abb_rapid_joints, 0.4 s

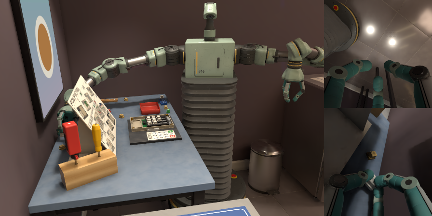R joints 72 73 -102 47 1 39 143, 593 -677 907, 91 13 -40, 25 -93 27, 7, tips 0 -17 146, 1 1 138, -13 9 146. L joints 79 78 -60 127 -131 135 80, 342 382 999, 0 0 -100, 17 99 0, 25, tips 0 20 147, 18 -10 147, -18 -10 147. Torso joints 334. Base. Camera 1679 -31 1446, -92 -15 -35, -14 99 -4
T_ROB_R: MoveAbsJ [71.8,73.1,-101.7,47.2,1.2,39.2,142.6], vmax, fine, tool0;
T_ROB_R: g_MoveTo 7.0;
T_ROB_R: Set_thumb [0.0,-17.1,146.0];
T_ROB_R: Set_index [1.2,1.0,138.4];
T_ROB_R: Set_middle [-13.2,8.8,145.6];
T_ROB_L: MoveAbsJ [78.9,77.5,-60.4,126.8,-130.7,134.7,80.0], vmax, fine, tool0;
T_ROB_L: g_MoveTo 25.1;
T_ROB_L: Set_thumb [0.0,20.4,147.0];
T_ROB_L: Set_index [18.1,-10.4,146.7];
T_ROB_L: Set_middle [-17.8,-9.9,146.7];
Set_torso [334.4];
Set_base [0.0,0.0,0.0];

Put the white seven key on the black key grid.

T_ROB_R: MoveAbsJ [65.8,77.2,-96.9,49.9,10.9,41.9,139.6], vmax, fine, tool0;
T_ROB_R: g_MoveTo 0.0;
T_ROB_R: Set_thumb [0.0,-3.1,138.8];
T_ROB_R: Set_index [0.2,0.0,137.4];
T_ROB_R: Set_middle [-3.0,-9.1,136.5];
T_ROB_L: MoveAbsJ [78.9,77.6,-60.4,126.8,-130.6,134.7,80.0], vmax, fine, tool0;
T_ROB_L: g_MoveTo 24.9;
T_ROB_L: Set_thumb [0.0,20.5,147.0];
T_ROB_L: Set_index [18.0,-10.4,146.8];
T_ROB_L: Set_middle [-17.1,-9.7,146.9];
